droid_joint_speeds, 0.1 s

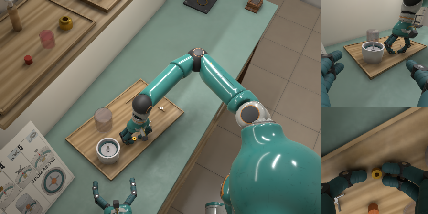R joints 87 78 -58 113 85 -82 27, 499 -253 9, 7 5 -100, 88 47 9, 22, tips 0 -20 130, 12 19 130, -12 19 130. L joints 69 58 -43 106 -59 25 -144, 549 -7 116, 25 -96 -17, -97 -25 1, 108, tips 0 63 145, 12 -62 147, -12 -62 147. Torso joints 359. Base. Camera 460 494 1321, -3 -57 -82, -99 -7 9

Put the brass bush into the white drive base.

[0.00, 0.00, 0.00, 0.00, 0.00, 0.00, 0.00, 0.89, 0.000, 0.010, 0.010, 0.000, 0.000, 0.000, 0.000, 0.000, 0.000, 0.00, 0.00, 0.00, 0.00, 0.00, 0.00, 0.00, 0.14, 0.000, 0.000, 0.000, 0.000, 0.000, 0.000, 0.000, 0.000, 0.000, 0.000, 0.000, 0.000, 0.00]
